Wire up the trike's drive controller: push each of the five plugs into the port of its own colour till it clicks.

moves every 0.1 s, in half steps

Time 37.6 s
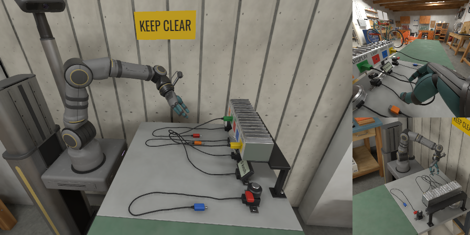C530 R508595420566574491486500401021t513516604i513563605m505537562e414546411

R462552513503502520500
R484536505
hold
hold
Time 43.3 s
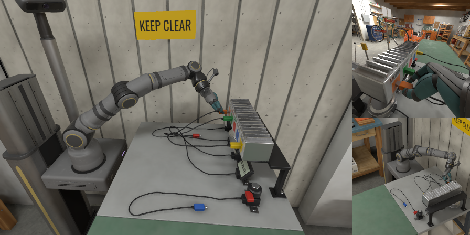C530 R547593423564576492488499401006t512526604i514552605m506538553e449570417

R502506499495502451500t503513496
R502508499496502448500
R502508499497500450500
R502506499498500464500
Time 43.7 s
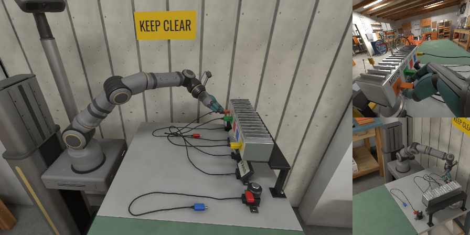C530 R548593423582557489487500401006t512526604i513552605m506538553e444564414

R502504499
hold
hold
hold
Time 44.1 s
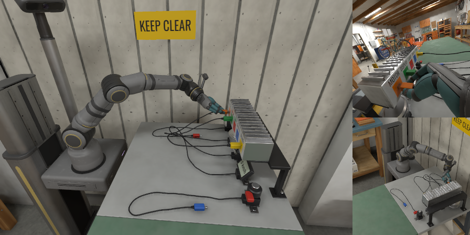C530 R548593423586549489487500401006t512526604i513552605m506538553e443563414

hold
Rt504520492i503480491m500500501
Rt506530486i506471484
hold
Rt505530486i504470483
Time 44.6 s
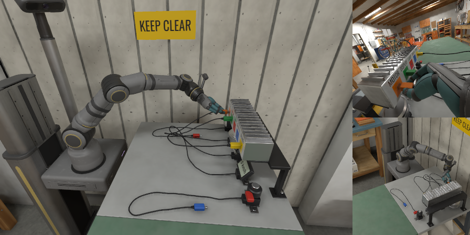C530 R548593423586549489487500401005t513527604i513551605m506538553e443563414

Rt506531485i506471484m500500499
hold
hold
R506498498
R510498497500502500500
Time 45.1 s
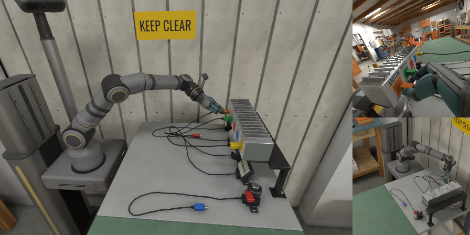C530 R548593423586549489487500401005t513527604i513551605m506538552e443563414

R513498498
R516500498500504500500
R518500497500506500500
R520500497
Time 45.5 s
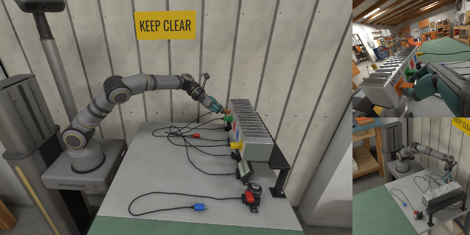C530 R549593423586549487485500401004t512527604i513551605m506538552e445565415

R523502498500506500500
R526502498500506500500
R528502497499506498500t505530485
R529504496499506498500
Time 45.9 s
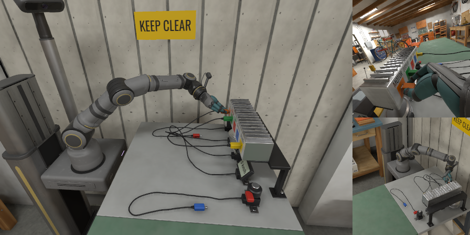C530 R551592423586549484482500402004t510528603i513552605m506538552e447567417

R526504495
R522504496500504500500
hold
hold
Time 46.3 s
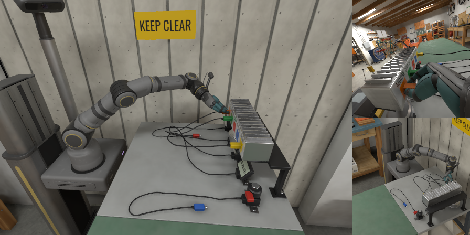C530 R552592423585549482479500402003t508529603i513553605m506538552e449570418

hold
hold
hold
R506504495500492500500
R498504494500486500500
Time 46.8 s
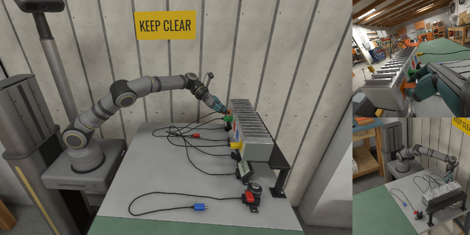C530 R552592423586549483481500402003t509529603i513553605m506538552e449570418

R494504495500484500500
R491502494500488500500
R494502495500492500500
hold
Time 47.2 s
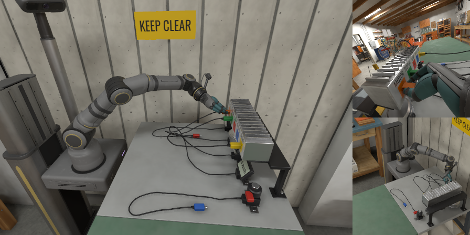C530 R551593423587549489487500401004t511528603i513552605m506538552e445565415

Rt504529486
hold
hold
R502500499t503523490i505476489
R503500498t501508498i501492498
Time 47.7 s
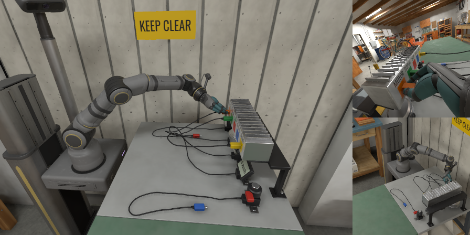C530 R551593423587549489487500401004t511528604i513552605m506538552e445565414

Rt500499500i500501500
Ri500501500
R500498497t500499500i500502500
R499494498501500502500t500498500i500502500
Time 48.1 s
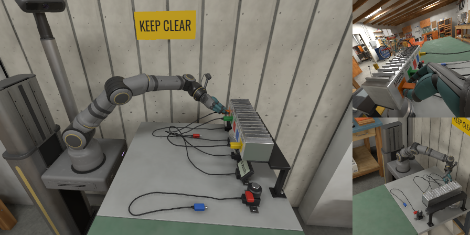C530 R551593423587549489487500401008t511525604i513555605m506538552e445565415

R484482499501500504500t501494500i500505500m500500501
R467468502502498509500t502489500i500508500m500499505
R433458508502498516500t502492501i500506500
R402458516502496523500m500500505
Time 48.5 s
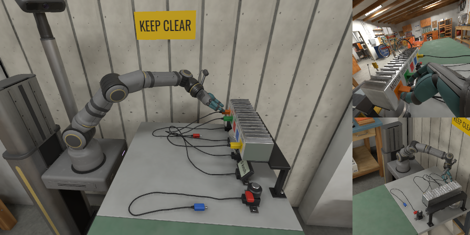C530 R545588424584553490488501401020t512516604i513562605m506537557e442562414

R375476527502496529500m500500505
R362498534503496530500m500500505
R356516538502498533500
R357528540502498533500
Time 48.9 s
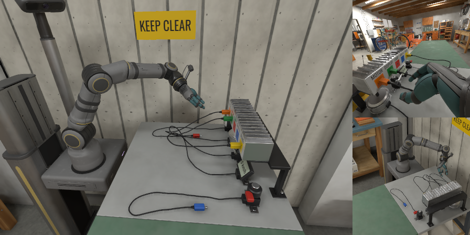C530 R524588429575566493490500400021t513516605i513562605m506537562e429552412

R363542538502496533500
R378556534503496530500
R411562525502498526500
R447558513503498520500
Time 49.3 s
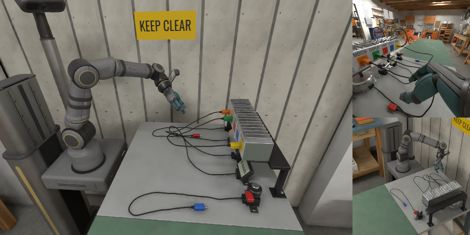C530 R506596434565576495492500400021t513516605i513562605m506537562e418548413

R476542505
hold
R497510500501500504500
hold
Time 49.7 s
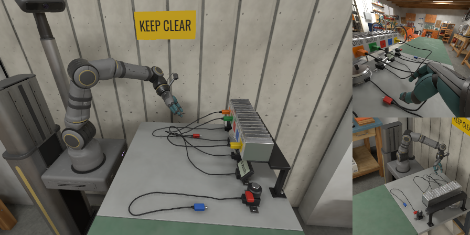C530 R504601435561579496493500400021t513516605i513562605m506537562e417547413

hold
hold
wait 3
R510518497
R522540499e537514492
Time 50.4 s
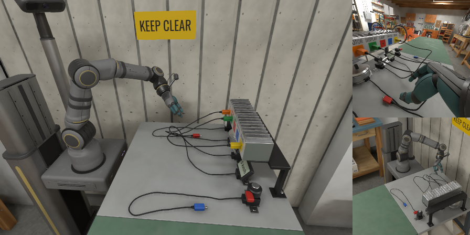C530 R505602435561579496493500400021t513516605i513562605m506537562e418548413

R539576498e563526490
R550602497500498500500t500502500i500499500e581536491
R558614497
R558610497t500504500i500497500
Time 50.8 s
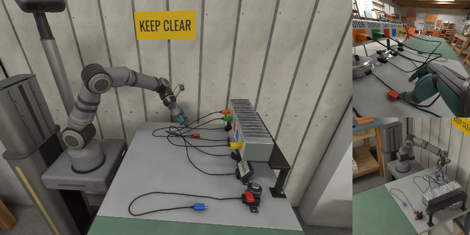C530 R512616434561579496493500400019t513517605i513561605m506537562e429552412

R553592497t500506500i500494500
R545572496t500506500
R535554496t500506500i500494500
R528540497t500505500i500494500
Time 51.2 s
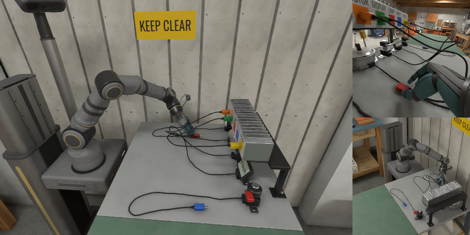C530 R519628434561579496493500400009t513524605i513555606m506537562e439559413

R518526497t500505500i500494500
Rt500506500i501494500
Rt500505499i501495499
Rt501509497i502491497m500500498
Rt501514494i502486494m500500497
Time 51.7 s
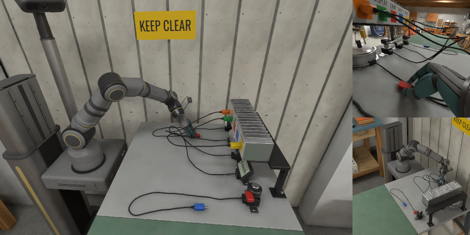C530 R521630434561579496494500400006t513526605i513552606m506537561e441561413

hold
R500496500t501516495i502485495m500500497
R494478499
R490454500m500500497
R480418500
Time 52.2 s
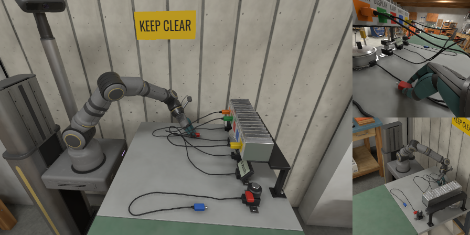C530 R520628434561579496494500400005t513527604i513552606m506537558e440560413

R473386500
R467362500t501515495m500500498
R465352496
R476354478
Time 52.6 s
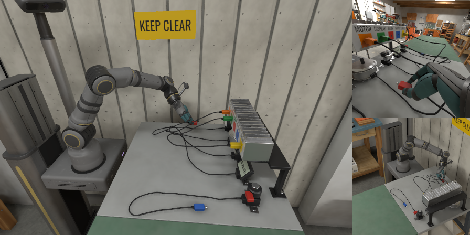C530 R516609434561579496494500400005t513527605i513552606m506537555e430553412

R492362456m500500498
R518394421501502502500
R543426395
R562458373
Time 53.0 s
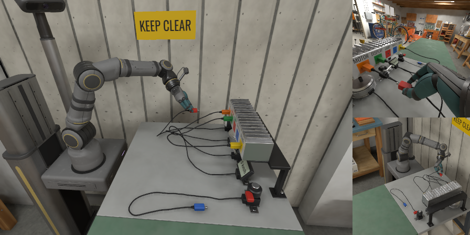C530 R517591425561579496493501400005t513527604i513552606m506537554e423549410

R572478366
R574490366
R575496373
R576504395
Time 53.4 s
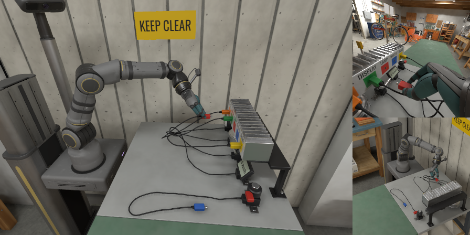C530 R528588405560580497493501400005t513527604i513552606m506537553e426551405

R577514419
R570522450
R560524473
R540518487
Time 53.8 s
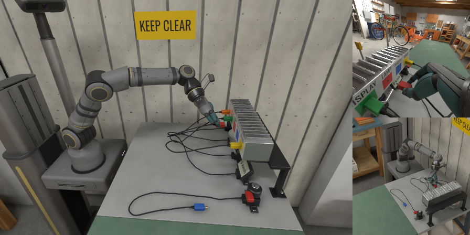C530 R539591395560580496493501400005t513527604i513552606m506537553e435556402

hold
R508504497500500500500
R502500499
hold
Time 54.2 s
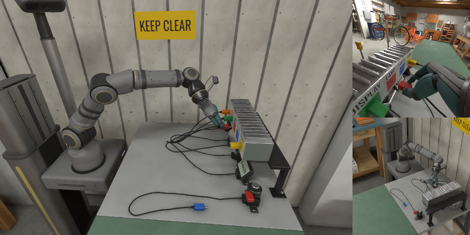C530 R542592394560580496493501400005t513527604i513552606m506537553e437558402

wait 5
R508498501
R514496502498502501500
R520498503
R518498501499502498500
